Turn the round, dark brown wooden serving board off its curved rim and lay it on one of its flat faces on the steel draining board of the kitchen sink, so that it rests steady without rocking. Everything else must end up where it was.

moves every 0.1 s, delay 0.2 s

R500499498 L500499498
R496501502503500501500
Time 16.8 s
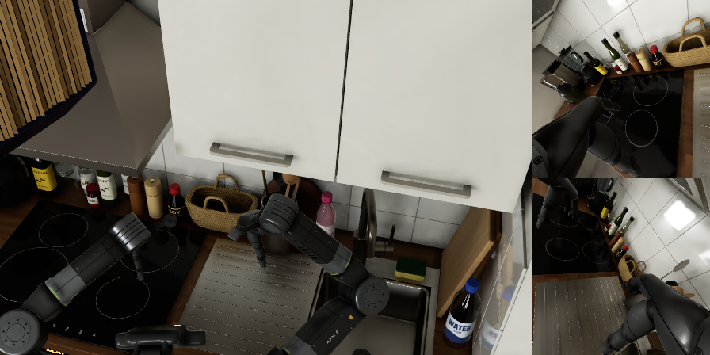C540 R492791527500600500450500587096t515488623i521606624m504606625r487607622l472604602e558798499 L416803528500600500549500413096t515512623i521394624m504394625r487393622l472396602e373779455

R489504508507501503500
R482509514511501505500t500503501i500498501m500499500r500499500l500499501e499513507
R476513520515502506500t500509502i500496501m500498500r500498500e500519509
R473516524517502508500t500502501i500499500m500499500r500498500e501519506 L499499499
R472516525519503509500i500499500m500497500r500498500l500499501e505517501
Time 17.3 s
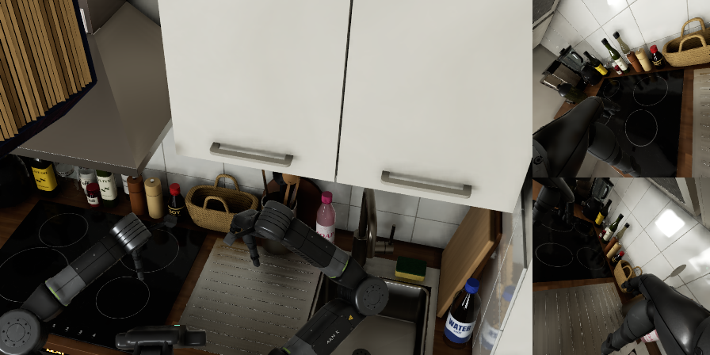C540 R487794533496599511451489587096t515489624i521604625m504606625r487606622l472604603e558800500 L416802528500600500549500413096t515512623i521394624m504394625r487393622l472396602e373779455

R473516524519503509500t500497499
R475516522518503509500t500501500i500499501m500497500r500498500l500498501
R476517522518503510500t500501500
R477517522517504510500t500501500i500498500
R478517521517505511500t500501500i500498500m500499500r500498500l500501500
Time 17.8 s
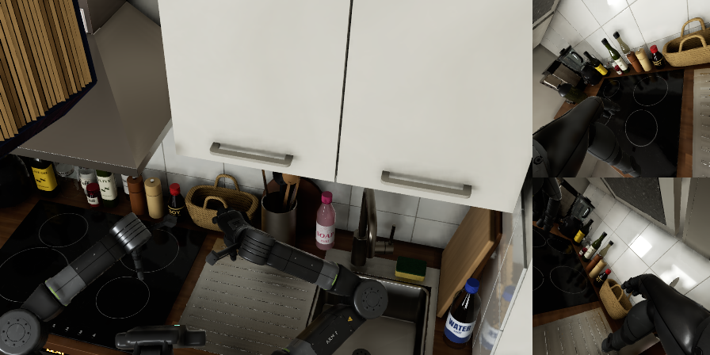C540 R473803547484589542460455580095t515492624i521603625m504602625r488603622l472600605e559808502 L416802528500600500549500413096t515512623i521394624m504394625r487393622l472396602e373779455

R481517520516505511500t500502500r500499500l500501500
R484517518516505512500t500504501i500499500m500499500r500498500
R486517517515506513500t500502500r500499500
R489516515514507514500t500503500i500499500r500498500l500499500
R491516513513507514500t500507501i500497501m500498500r500497500
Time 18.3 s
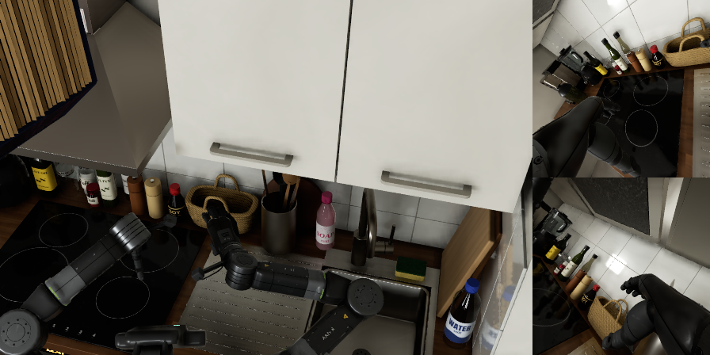C540 R463812560474569567478428566090t515495624i521600625m504601625r488601622l472599605e559814504 L416803528500600500549500413096t515512623i521394624m504394625r487393622l472396602e373779455

R494516512512507514500t500502500i500499500m500499500e489505511
R496515510511508515500t500499500r500499500l499501500
R499513508509508516500t500499500i500501500r500499500l499502499
R501514507508509517500t500505500i500498500m500498500r500498500
R504512506507509517500t500501500m500497500
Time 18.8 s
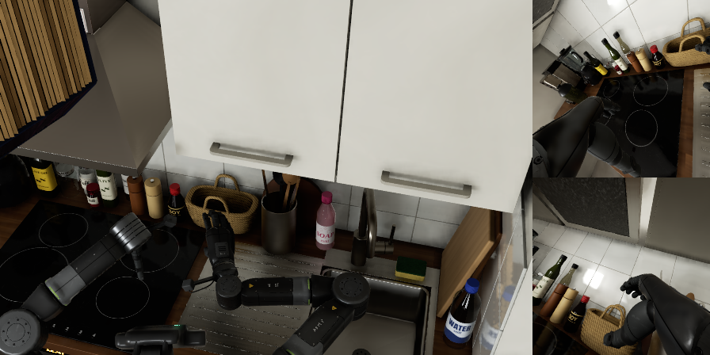C540 R460820567469546583505413550085t515498625i521598626m504600625r488598622l473596607e553817510 L416802528500600500549500413096t515512623i521394624m504394625r487393622l472396602e373779455

R505511505505509517500t500504500m500498500r500498500l500499501
R507511504504510517500t500512500i500494501m500495500
R509510503503510517500t500501500i500499500m500499500r500498500l500498501
R512510502501509518500t500505500i500496500m500497500
R515509502500509518500t500493499i500500499m500498500r500498500l500499501e492506505
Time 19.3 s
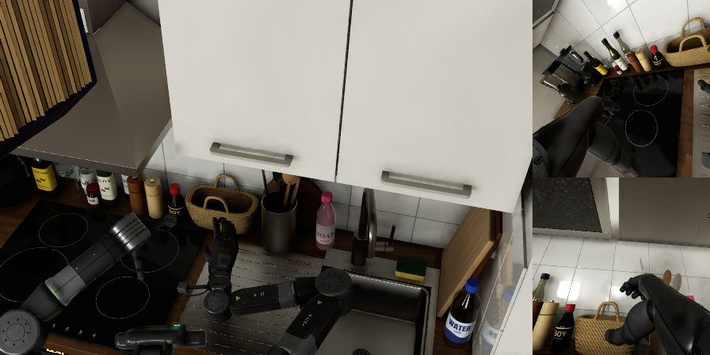C540 R463826571473528592539416537071t515507625i521593626m504595625r488595622l472596607e545822517 L416803528500600500549500413096t515512623i521394624m504394625r487393622l472396602e373779455

R517507501499508518500e495504503
R519506501498508518500
R522506501496508518500
R525504500496507518500
R530504499496506518500
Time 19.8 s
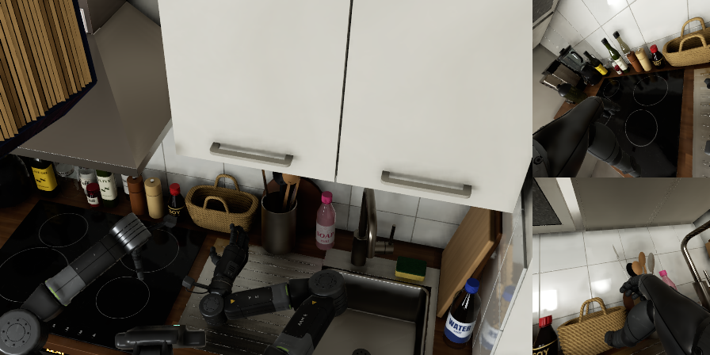C540 R472830572479521596569434530076t515502624i521592625m504593625r488593622l472593608e541826519 L416803528500600500549500413096t515512623i521394624m504394625r487393622l472396602e373779455

R534503498495506518500
R538501497494506518500
R544500496494505518500
R550499495494504517500
R555497495494504515500
